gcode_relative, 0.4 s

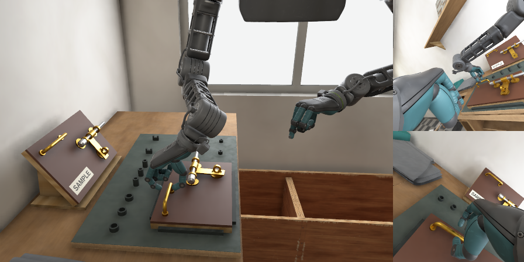R 471 -348 83, -1 0 -100, 1 -100 0, 14, tips 16 26 112, 18 67 113, 6 44 73, -10 41 65. L 346 -15 190, 34 -47 -82, -46 67 -58, 0, tips 21 -44 81, 18 -47 124, 6 -44 74, -10 -40 67. Camera 1132 -193 547, -91 -10 -41, -10 99 -2

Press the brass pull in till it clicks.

T1 G91 G1 X-16.5 Y22.9 Z70.7 A0.0 B0.0 C0.0 S39.5
T1 M100 (thumb) 0.5 -4.5 0.8
T1 M100 (index) -1.1 3.3 0.0
T2 G91 G1 X0.0 Y0.2 Z0.0
